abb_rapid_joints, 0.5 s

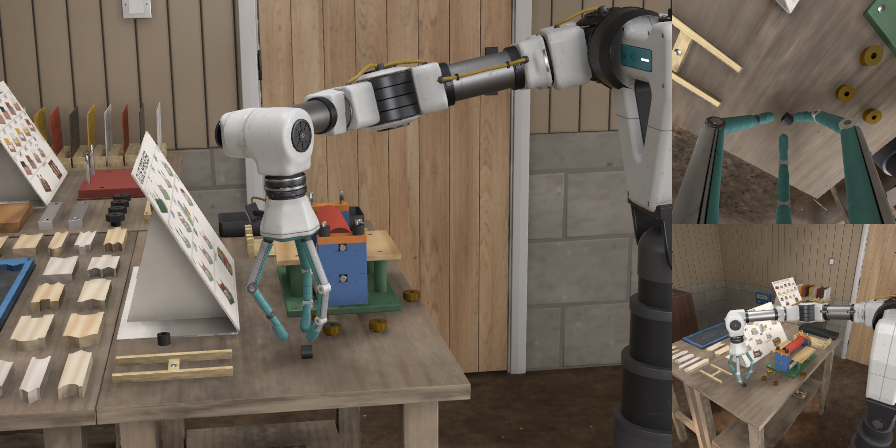R joints 81 8 -81 58 -101 91 43, 607 70 45, -6 1 -100, -99 -12 5, 34, tips 0 -24 199, 20 12 199, -21 11 199. Torso joints 331. Base. Camera 754 1628 588, -13 -96 -24, -99 14 -2
MoveAbsJ [80.9,8.0,-81.1,58.2,-101.2,91.2,42.7], vmax, fine, tool0;
g_MoveTo 34.4;
Set_thumb [0.0,-23.6,199.4];
Set_index [20.2,12.0,199.0];
Set_middle [-20.9,11.3,199.2];
Set_torso [330.8];
Set_base [0.0,0.0,0.0];

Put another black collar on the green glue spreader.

MoveAbsJ [80.6,7.3,-81.1,56.8,-101.5,91.7,51.1], vmax, fine, tool0;
g_MoveTo 34.3;
Set_thumb [0.0,-23.8,199.5];
Set_index [20.3,12.1,198.9];
Set_middle [-20.8,11.0,199.1];
Set_base [0.0,-0.1,0.0];
